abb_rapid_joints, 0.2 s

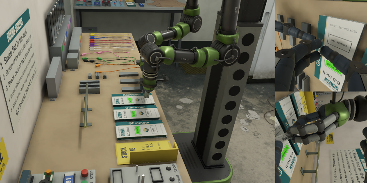R joints -31 -15 103 37 -59 -58, 368 138 927, 22 97 -7, 2 7 100, 126, tips 0 -75 146, 12 75 146, -12 74 147. L joints 11 -13 113 2 -100 -101, 372 184 869, 1 -66 -75, 0 75 -66, 0, tips 0 7 145, 12 -7 147, -12 -8 147. Torso joints 692. Base. Camera 590 1213 1463, -15 -85 -50, -99 15 5
T_ROB_R: MoveAbsJ [-31.4,-14.9,103.0,37.5,-58.5,-57.5], vmax, fine, tool0;
T_ROB_R: g_MoveTo 126.1;
T_ROB_R: Set_thumb [0.0,-74.9,145.6];
T_ROB_R: Set_index [11.5,74.6,146.5];
T_ROB_R: Set_middle [-11.5,73.9,146.6];
T_ROB_L: MoveAbsJ [11.4,-13.1,113.3,1.6,-100.1,-100.9], vmax, fine, tool0;
T_ROB_L: g_MoveTo 0.0;
T_ROB_L: Set_thumb [0.0,7.3,145.2];
T_ROB_L: Set_index [11.5,-7.2,147.1];
T_ROB_L: Set_middle [-11.5,-7.6,146.5];
Set_torso [691.9];
Set_base [0.0,0.0,0.0];

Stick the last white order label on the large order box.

T_ROB_R: MoveAbsJ [-31.4,-14.9,103.1,37.4,-58.5,-57.5], vmax, fine, tool0;
T_ROB_R: Set_index [11.5,74.5,146.5];
T_ROB_R: Set_middle [-11.5,73.6,146.2];
T_ROB_L: MoveAbsJ [11.3,-13.1,113.3,1.1,-100.2,-101.8], vmax, fine, tool0;
T_ROB_L: Set_thumb [0.0,6.2,144.9];
T_ROB_L: Set_index [11.5,-6.0,146.3];
T_ROB_L: Set_middle [-11.5,-6.4,146.0];
